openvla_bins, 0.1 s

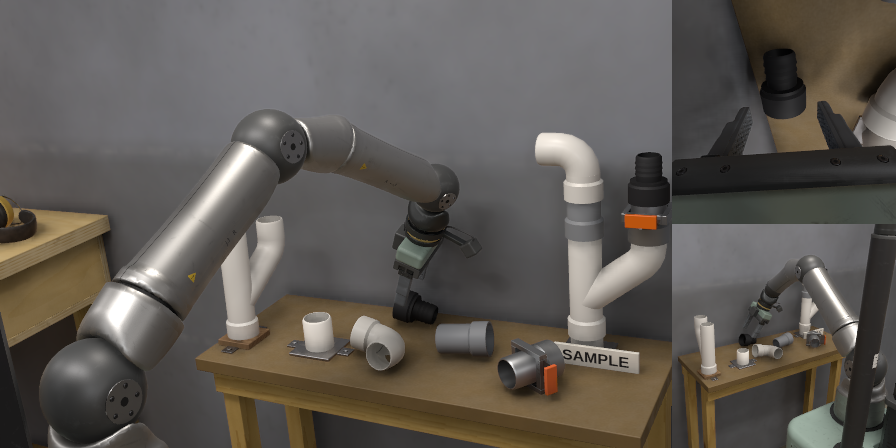R 132 108 1579, -12 75 65, -47 54 -70, 69. Base. Camera 1431, -11 -95 -30

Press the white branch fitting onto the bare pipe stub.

127 132 132 128 128 128 160 128 128 128
